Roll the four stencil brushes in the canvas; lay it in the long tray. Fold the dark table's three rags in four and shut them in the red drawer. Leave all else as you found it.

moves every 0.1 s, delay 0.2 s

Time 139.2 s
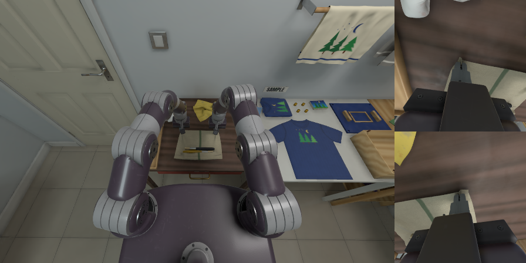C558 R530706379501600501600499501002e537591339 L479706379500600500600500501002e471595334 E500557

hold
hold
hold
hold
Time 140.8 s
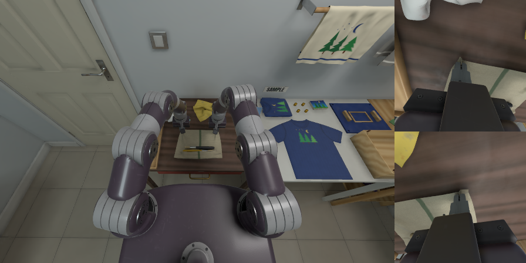C558 R530706380501600501600499501002e537591339 L479706379500600501600500501002e471595334 E500557

hold
hold
hold
hold
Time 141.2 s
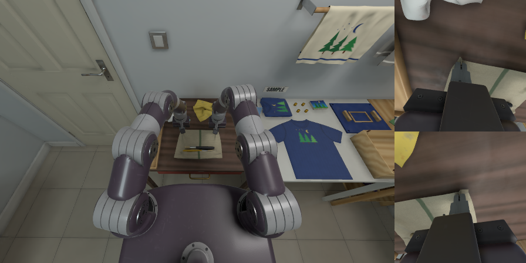C558 R530706380501600501600499501002e537591339 L479706379500600501600500501002e471595334 E500557

hold
hold
hold
hold
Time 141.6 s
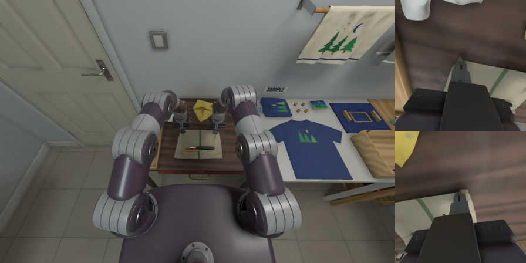C558 R530706380501600501600499501002e537591339 L479706379500600501600500501002e471595334 E500557

hold
R501499499
hold
hold
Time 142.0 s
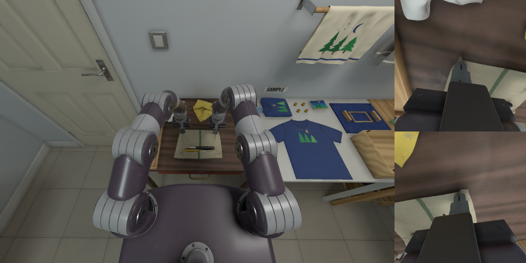C558 R530706380501600501600499501002e537591339 L479706379500600501600500501002e471595334 E500557

hold
hold
hold
hold
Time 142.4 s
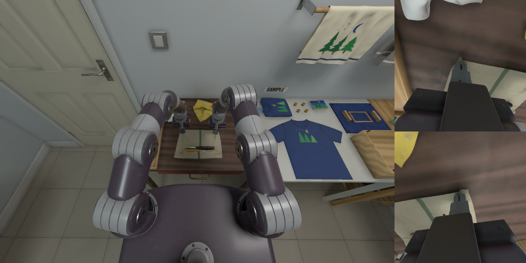C558 R530706380501600501600499501002e538591339 L479706379500600501600500501002e471595334 E500557

hold
hold
hold
hold
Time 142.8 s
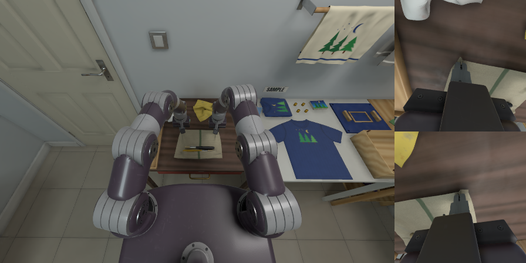C558 R530706380501600501600499501002e538591339 L479706379500600501600500501002e471595334 E500557

hold
hold
hold
hold
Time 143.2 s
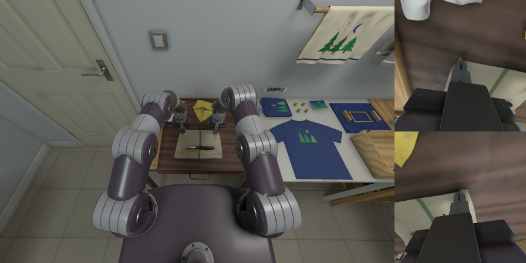C558 R530706380501600501600499501002e538591339 L479706379500600501600500501002e471595334 E500557

hold
hold
hold
hold
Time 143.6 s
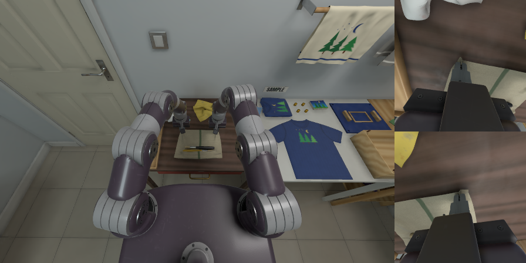C558 R530706380501600501600499501002e538591339 L479706379500600501600500501002e471595334 E500557

hold
hold
hold
hold
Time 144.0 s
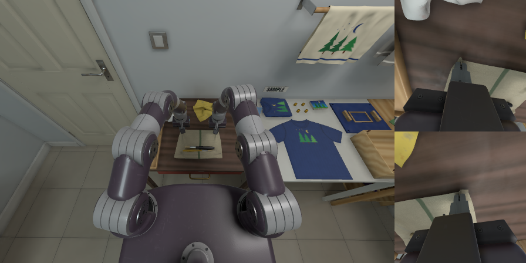C558 R530706380501600501600499501002e538591339 L479706379500600501600500501002e471595334 E500557

hold
hold
hold
hold
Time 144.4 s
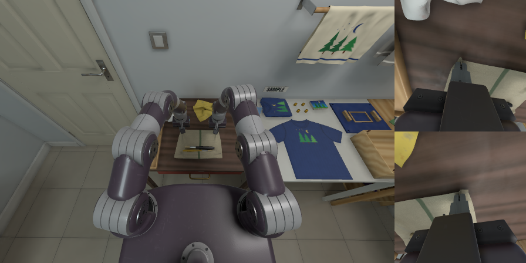C558 R530706380501600501600499501002e538591339 L479706379500600501600500501002e471595334 E500557

hold
hold
hold
hold
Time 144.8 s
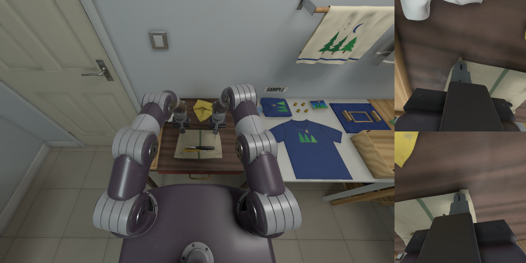C558 R530706380501600501600499501002e538591339 L479706379500600501600500501002e471595334 E500557

hold
hold
hold
hold
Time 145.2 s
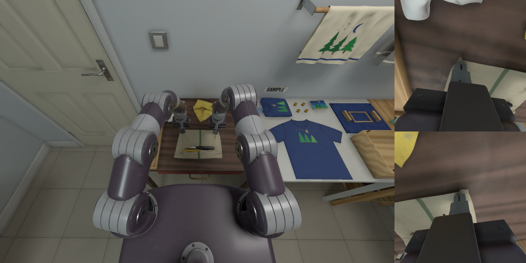C558 R530706380501600501600499501002e538591339 L479706379500600501600500501002e471595334 E500557

hold
hold
hold
hold
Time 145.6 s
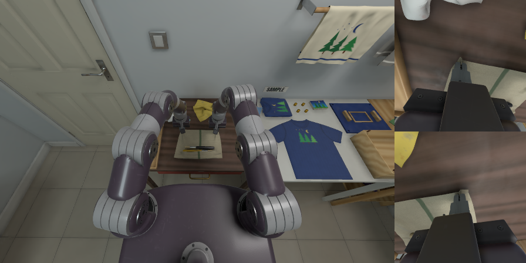C558 R530706380501600501600499501002e538591339 L479706379500600501600500501002e471595334 E500557

hold
hold
hold
hold
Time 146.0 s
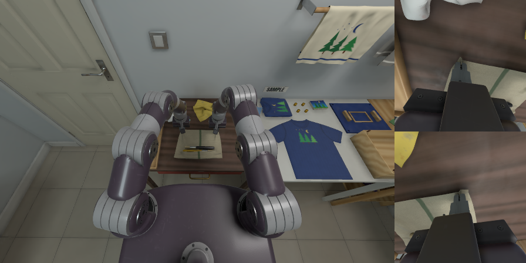C558 R530706380501600501600499501002e538591339 L479706379500600501600500501002e471595334 E500557

hold
hold
hold
hold
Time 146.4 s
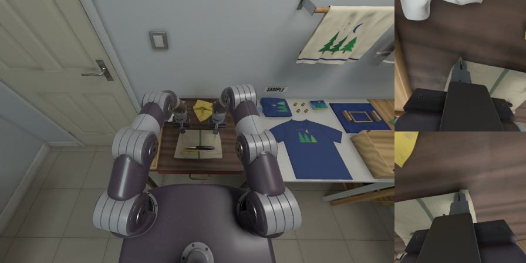C558 R530706380501600501600499501002e538591339 L479706379500600501600500501002e471595334 E500557

hold
hold
R500499500500500499510 L499499499500500500507
R500500500500500500508
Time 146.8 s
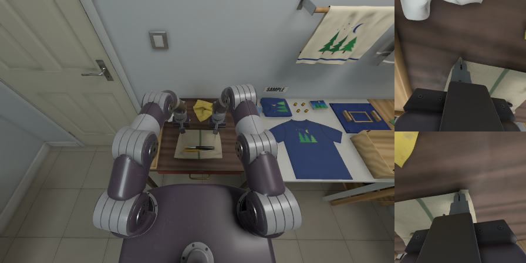C558 R530706380501600501600499501002e538591339 L479706379500600501600500501002e471595334 E500557

R501500499500500500506 L499500500500500500510
hold
R501499499 L499499499
L499499499
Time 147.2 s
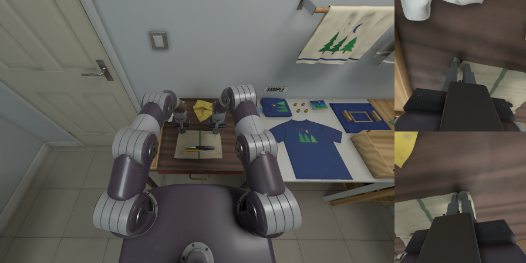C558 R530706380501600501600499501017e538592339 L478706379500600500600500501017e471596334 E500557

R500499500500500500507 L499499499500500500507
R500497499 L500497499
R501494498 L500493499
R501488496 L499488496
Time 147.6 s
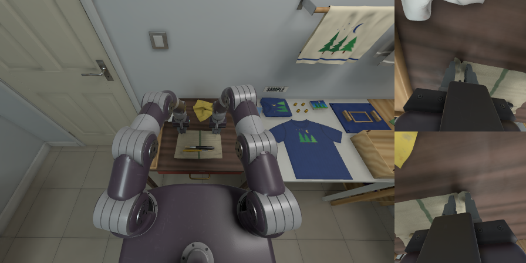C558 R530706380501600501600499501024e538592339 L478707379500600500600500501024e471596334 E500557

R500481493 L499482492
R500480486 L499480487
R500483479 L499483479
R500489473 L499488473
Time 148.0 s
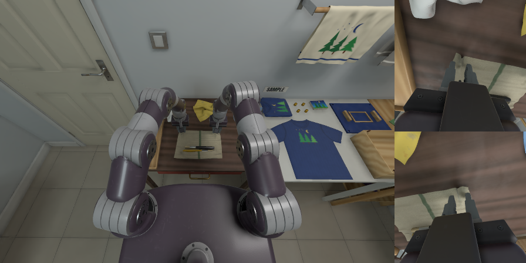C558 R530701378501600501600499501024e538587338 L478701377500600501600500501024e471591333 E500557

R500493469 L500493469
R500495466 L500496467
R500496466499500500503 L499496465500500500503
R501496466 L499496466
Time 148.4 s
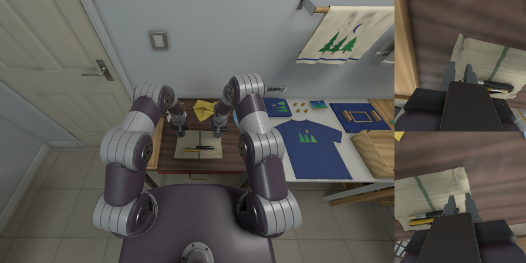C558 R531697369501600501600499501024e537578335 L478697368500600501600500501024e471581329 E500557

R501496468 L499496468
R500497474500500500500 L499497474
R500498481 L499498481
R500499489 L500499488
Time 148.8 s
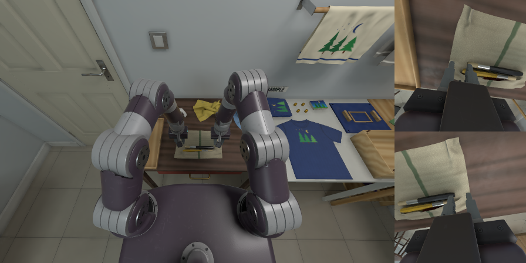C558 R532695355501600501600499501027e537572331 L478696355500600501600500501027e472575324 E500557

L500499495
R500499498
hold
L500499499
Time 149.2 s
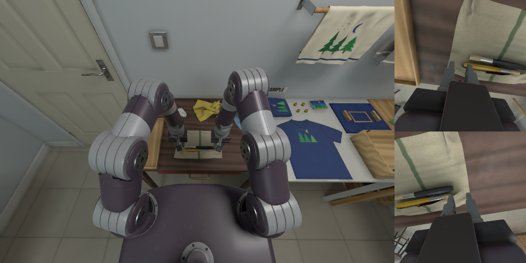C558 R532695350501600501600499501027e536570330 L478695349500600501600500501027e472573322 E500557

R498500498 L502499497
R495501496 L505500495
R491502492 L509502492
R486503488 L513503488
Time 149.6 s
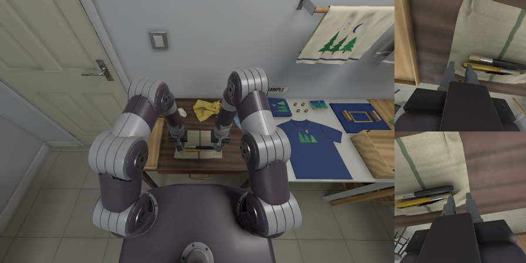C558 R531695350501600501600499501027e536570330 L478695349500600501600500501027e472573322 E500557

R484504486 L517504485
R483505486 L518504484
R485506488 L515506486
R488508491 L511508490
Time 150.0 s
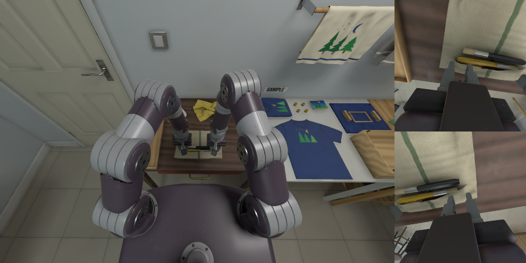C558 R526697345501600501600499501027e531571329 L484697344499600501600501502027e477573321 E500557

R492509495 L508510494
R496510496 L505510496
R498509497 L502508497
R499506499 L501505498
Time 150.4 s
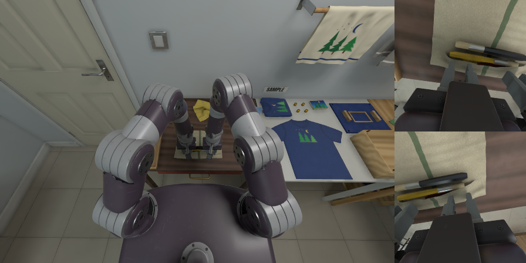C558 R521700342501600501600499501027e526574329 L489701341499600501600501501027e481576320 E500557

L501502499
hold
R500500498 L500500499
hold
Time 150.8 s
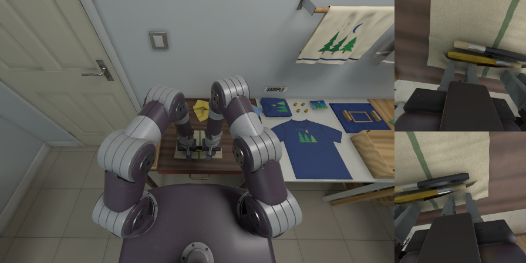C558 R521703342501600500600499501027e525576329 L489703341499600501600500501027e482578321 E500557

hold
R500499499
hold
R500500499 L500500499
R500501499 L500501499
R500502499500500500497 L500501499500500500497
L500501499
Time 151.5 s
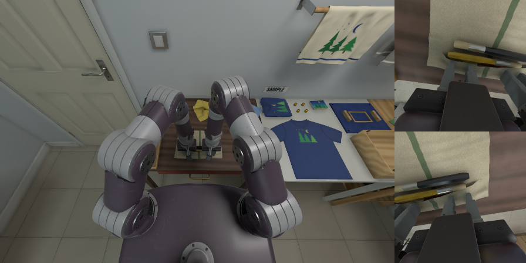C558 R521703342501600501600499501027e525577329 L489703341500600501600500501027e482579321 E500557

R500501499 L500501499
L500501499
R501501499
hold
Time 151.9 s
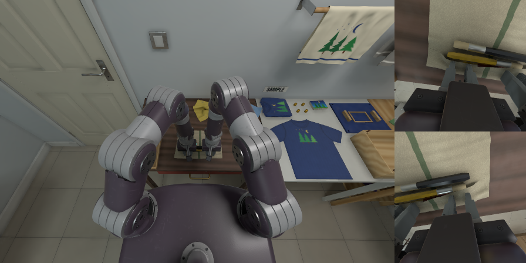C558 R521704342501600501600499501024e525577330 L489704341500600501600500501024e482579321 E500557

R500501499500500500497
R500501499500500500509
hold
hold
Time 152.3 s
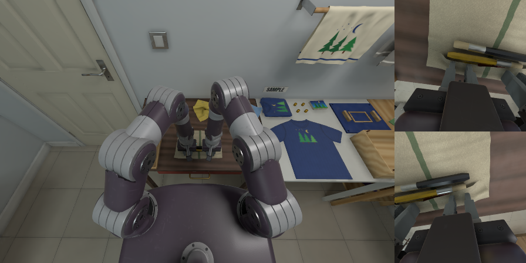C558 R521704342501600501600499501021e526577330 L489704341500600501600500501024e482579322 E500557

R500500500
hold
hold
R500501499
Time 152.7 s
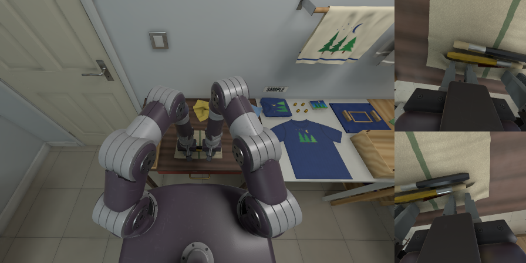C558 R521704342500600501600500501023e526577330 L489704341500600501600500501024e482579322 E500557

hold
hold
R500500500
hold
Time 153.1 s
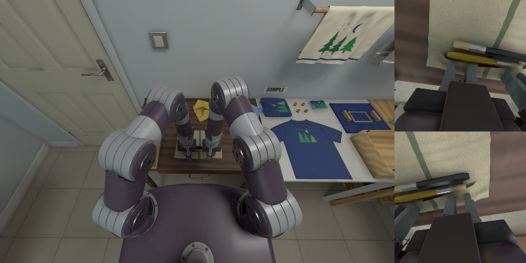C558 R521704342500600501600500501023e525577330 L489704341500600501600500501024e482579322 E500557

hold
R500501499
hold
hold
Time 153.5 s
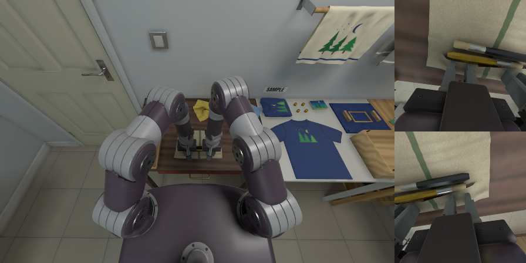C558 R521704342501600501600499501023e526577330 L489704341500600501600500501024e482579322 E500557

hold
hold
R500500500
hold
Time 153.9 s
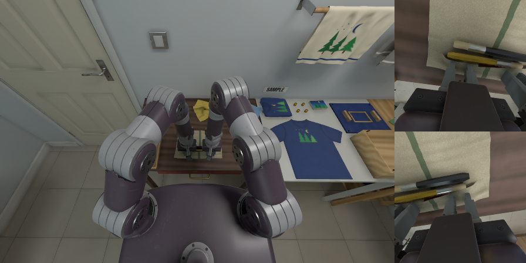C558 R521704342500600501600500501023e525577330 L489704341500600501600500501024e482579322 E500557

hold
R500501499
hold
hold
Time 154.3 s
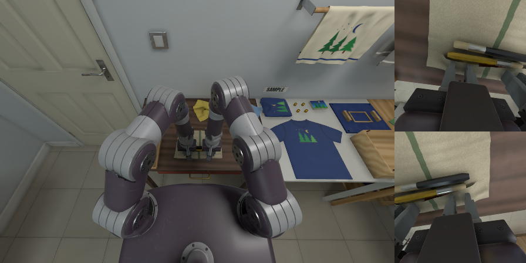C558 R521704342501600501600499501023e526577330 L489704341500600501600500501024e482579322 E500557

hold
hold
R500500499
hold
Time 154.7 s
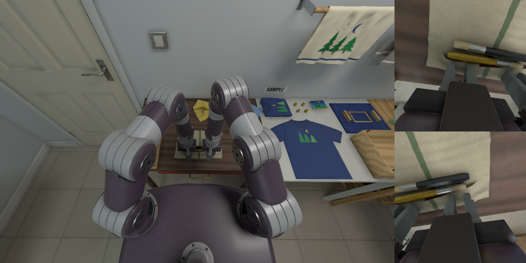C558 R521704342501600501600499501023e525577330 L489704341500600501600500501024e482579322 E500557

hold
R500501500
hold
hold
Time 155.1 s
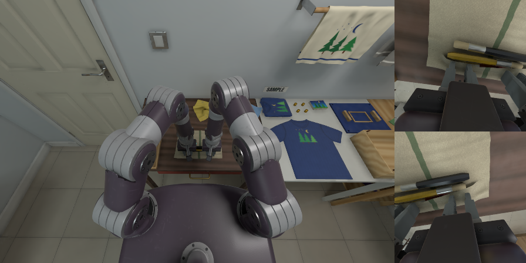C558 R521704342501600501600499501023e526577330 L489704341500600501600500501024e482579322 E500557

hold
hold
hold
hold
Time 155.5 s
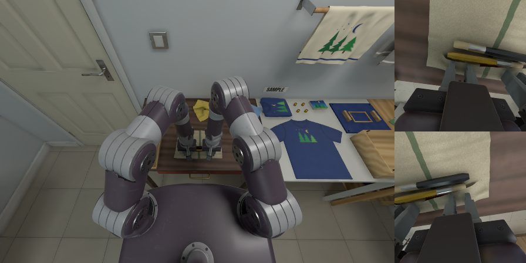C558 R521704342501600501600499501023e526577330 L489704341500600501600500501024e482579322 E500557

hold
R500500499
hold
R500501499
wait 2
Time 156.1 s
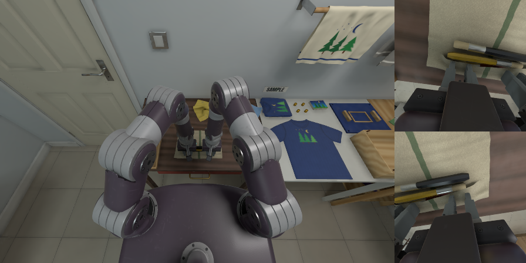C558 R521704342501600501600499501023e526577330 L489704341500600501600500501024e482579322 E500557

hold
hold
R500501499500500499496 L500500499500500500492
R500501499500500499493 L500501499
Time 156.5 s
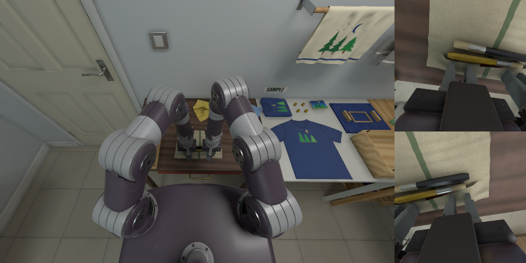C558 R521704342501600501600499501023e526577330 L489704341500600501600500501024e482579322 E500557

hold
L500501499500500500503
hold
R501500500500500500497 L500501500500500500492
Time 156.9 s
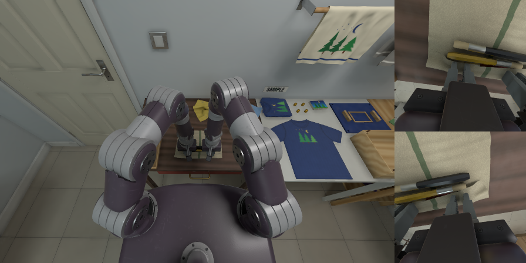C558 R521704342501600501600499501016e525577330 L489704341500600501600500501016e482579322 E500557

hold
R500501500
R500501499 L500500499
hold
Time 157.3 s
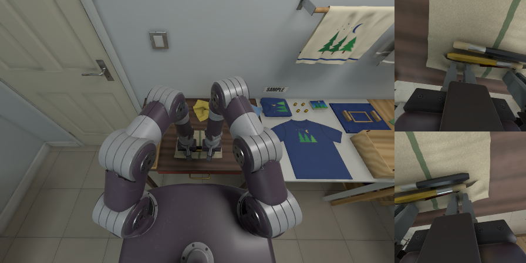C558 R521704342501600501600499501013e526577330 L489704341500600500600500501019e482579322 E500557

L500501499
hold
R500501500499500500496
L500501499500500500497
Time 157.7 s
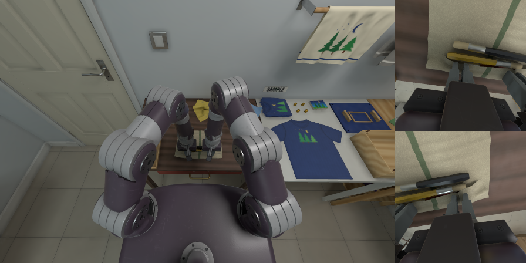C558 R521704342501600501600499501013e525577330 L489704341500600500600500501011e482579322 E500557

hold
L500501499500500500503
hold
R501501499500500499497 L499501499500500500497
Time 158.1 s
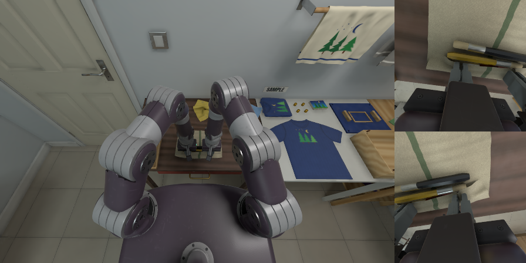C558 R521704342501600501600499501009e525577330 L489704341500600500600500501006e482579322 E500557

hold
R501500499500500500505
R500500499500500500495 L500501499501500500495
R500501499
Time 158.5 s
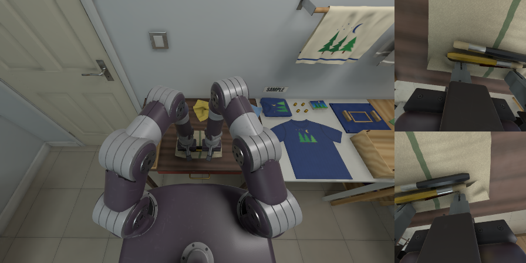C558 R521704342501600501600499501002e525577330 L489704341500600500600500501002e482579322 E500557

hold
hold
hold
hold
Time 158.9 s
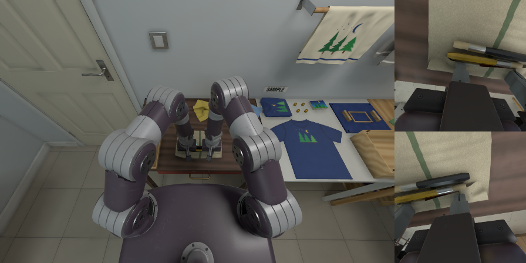C558 R521704342501600501600499501002e525577330 L489704341500600501600500501000e482579322 E500557

hold
hold
hold
hold
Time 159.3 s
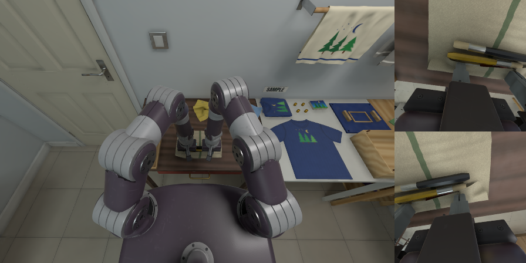C558 R521704342501600501600499501002e525577330 L489704341500600501600500501000e482579322 E500557

R501500500 L500499500
R501498501 L500498501
R500496502 L500496503
R500494503 L500493505
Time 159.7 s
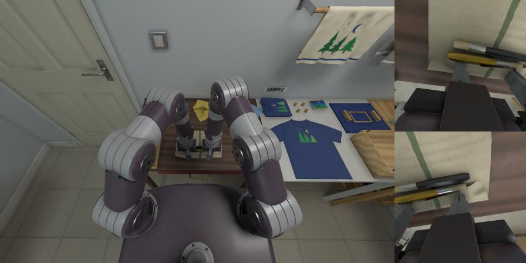C558 R521704342501600501600499501002e525577330 L489704341500600501600500501000e482579322 E500557

R500492504 L500492505
R500492504 L500492504
R500494502 L500494503
R500496501 L500496502
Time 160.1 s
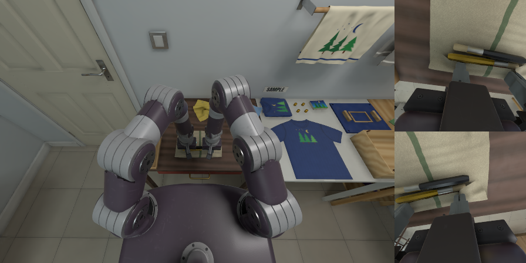C558 R521702344501600501600499501002e526575329 L489701343500600501600500501000e481578321 E500557

hold
hold
hold
hold
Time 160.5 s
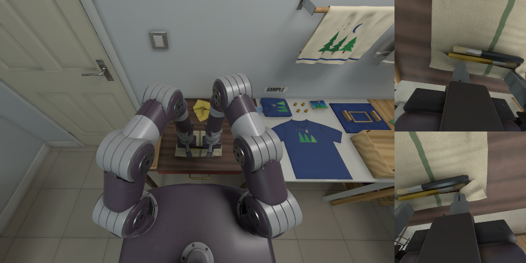C558 R521700345501600501600499501002e526574329 L489700344500600501600500501000e481576321 E500557

hold
hold
hold
hold
